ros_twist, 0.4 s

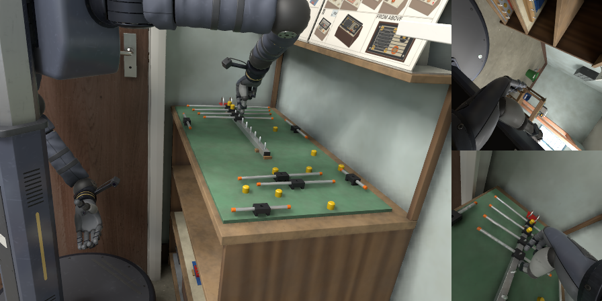R 552 -218 871, 1 1 -100, 66 75 2, 14, tips 15 27 124, 15 67 125, 7 43 68, -10 40 59, -22 41 54. L 0 -103 621, -67 -57 48, 5 61 79, 96, tips 15 12 123, 21 -106 124, 4 -106 125, -13 -107 122, -28 -104 102. Base. Camera -488 -865 1217, 77 51 -38, 58 -81 9

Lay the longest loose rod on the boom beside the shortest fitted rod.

right_twist: {linear: {x: -0.139, y: -0.157, z: 0.029}, angular: {x: 0.00, y: 0.02, z: 0.02}}
right_gripper: {position: 0.015}
right_thumb: {thumb_x: 0.000, thumb_y: 0.000, thumb_z: 0.000}
right_index: {index_x: 0.000, index_y: 0.000, index_z: 0.000}
right_middle: {middle_x: 0.000, middle_y: 0.003, middle_z: 0.012}
right_ring: {ring_x: 0.000, ring_y: -0.004, ring_z: 0.012}
right_little: {little_x: 0.002, little_y: -0.003, little_z: 0.009}
left_twist: {linear: {x: 0.000, y: 0.000, z: 0.000}, angular: {x: 0.00, y: 0.00, z: 0.00}}
left_gripper: {position: 0.096}
left_thumb: {thumb_x: 0.000, thumb_y: 0.000, thumb_z: 0.000}
left_index: {index_x: 0.000, index_y: 0.000, index_z: 0.000}
left_middle: {middle_x: 0.000, middle_y: 0.000, middle_z: 0.000}
left_ring: {ring_x: 0.000, ring_y: 0.000, ring_z: 0.000}
left_little: {little_x: 0.000, little_y: 0.000, little_z: 0.000}
cmd_vel: {linear: {x: 0.000, y: 0.000}, angular: {z: 0.000}}
